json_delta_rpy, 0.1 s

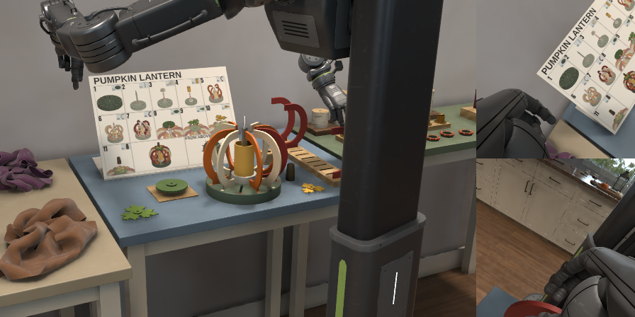R 216 -265 972, -8 -25 -96, -96 26 1, 19, tips 12 23 104, 20 55 106, 5 55 106, -9 34 55, -18 32 50. L 573 334 1111, 0 0 -100, -82 57 0, 45, tips 13 0 104, 13 -79 105, 6 -37 62, -8 -34 55, -18 -32 50. Base. Camera -823 1020 1472, 71 -61 -35, -65 -76 1

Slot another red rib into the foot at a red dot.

{"right": {"position": {"x": 0.0, "y": -0.2, "z": -2.8}, "rotation": {"roll": 0.0, "pitch": 0.1, "yaw": 0.2}}, "left": {"grip": 0.57}}
